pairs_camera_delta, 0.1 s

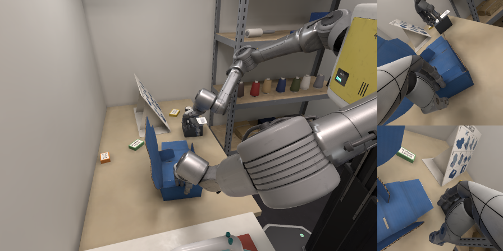R 18 28 1070, 13 84 52, -61 -34 71, 65, tips 12 10 134, 25 91 135, 6 91 135, -11 92 131. L -12 235 799, -5 85 52, 23 52 -82, 22, tips 15 -29 134, 24 -66 134, 6 -69 133, -11 -72 131. Base. Camera 700, 0 -86 -51

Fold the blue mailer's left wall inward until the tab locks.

R: position x=-1 y=+0 z=+1 rotation rx=-0.1 ry=+0.0 rz=-0.1 grip=+1 thumb thumb_x=+0 thumb_y=+0 thumb_z=+0 index index_x=+0 index_y=+1 index_z=+0 middle middle_x=+0 middle_y=+0 middle_z=+0 ring ring_x=+0 ring_y=+0 ring_z=+0 | L: position x=-1 y=+2 z=+2 rotation rx=+0.8 ry=-0.3 rz=+0.6 grip=+20 thumb thumb_x=-1 thumb_y=+5 thumb_z=+1 index index_x=+2 index_y=-21 index_z=+3 middle middle_x=+0 middle_y=-14 middle_z=+4 ring ring_x=+0 ring_y=-6 ring_z=+0 | base forward=+0 left=+0 turn_left=+0.0
